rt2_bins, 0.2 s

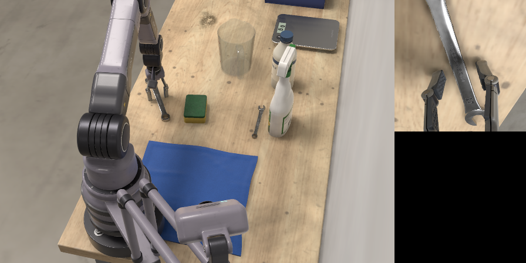R 290 367 18, 0 0 -100, -97 26 0, 40. Camera -201 -803 1213, 32 60 -74, 86 -51 -4

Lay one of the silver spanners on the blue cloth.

0 128 128 124 128 128 128 144
